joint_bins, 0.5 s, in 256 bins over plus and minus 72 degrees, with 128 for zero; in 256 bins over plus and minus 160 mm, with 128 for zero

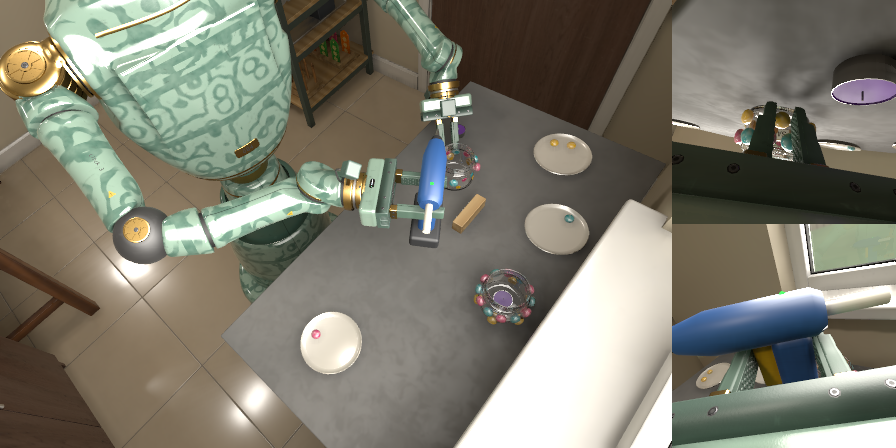R joints 72 6 -93 84 -23 -44 -66, 569 176 1036, 73 69 0, 69 -73 0, 51. L joints -28 52 12 110 89 -44 -27, 382 391 822, 60 -38 -71, 54 84 0, 17. Torso joints 341. Base. Camera 852 -113 1625, -50 19 -84, 57 81 -16

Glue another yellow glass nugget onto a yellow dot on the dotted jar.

128 128 128 128 128 128 128 115 133 128 124 127 125 127 132 33 128 128 128 128
